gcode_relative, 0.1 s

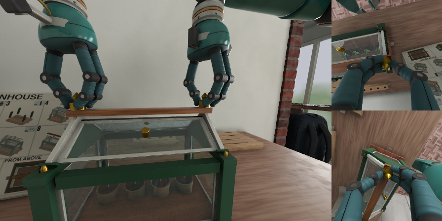R 325 -275 239, 0 0 -100, -100 7 0, 14, tips 0 -15 145, 12 16 146, -12 15 146. L 449 -52 239, 0 0 -100, 69 73 0, 14, tips 0 15 145, 12 -15 146, -12 -15 146. Base. Head -38 8. Camera 181 -57 249, 78 -61 -14, -61 -79 0

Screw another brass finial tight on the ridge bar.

T1 G91 G1 X0.0 Y-0.4 Z-0.3 A0.0 B0.0 C-11.8 S0.0
T2 G91 G1 X0.5 Y-0.2 Z-0.3 A0.0 B0.0 C-11.8 S0.0
T2 M100 (middle) 0.0 -0.4 0.9
